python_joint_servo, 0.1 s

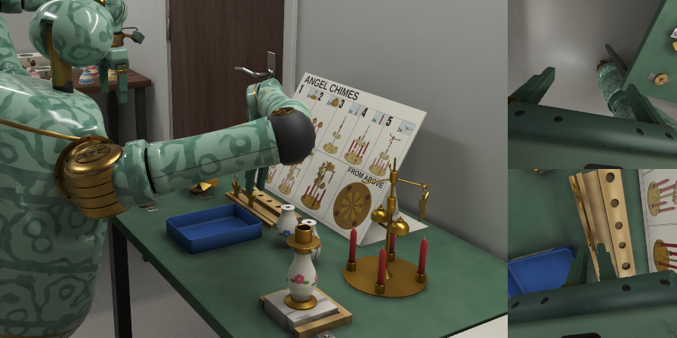R joints 123 31 -99 101 -100 89 -44, 535 -74 72, 1 21 -98, 100 -7 0, 17. L joints 27 134 4 121 164 -96 54, 390 366 202, 0 0 -100, 0 -100 0, 110. Torso joints 164. Base. Camera -239 -1266 636, 51 79 -35, 84 -54 1
right.servo_j([2.140, 0.533, -1.733, 1.764, -1.745, 1.553, -0.761])
right.gripper.move(0.017)
left.servo_j([0.477, 2.332, 0.062, 2.112, 2.860, -1.683, 0.939])
left.gripper.move(0.110)
torso.move(0.164)
base.move(0.000, 0.000, 0.000)

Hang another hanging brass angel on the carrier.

right.servo_j([2.102, 0.531, -1.748, 1.766, -1.763, 1.519, -0.779])
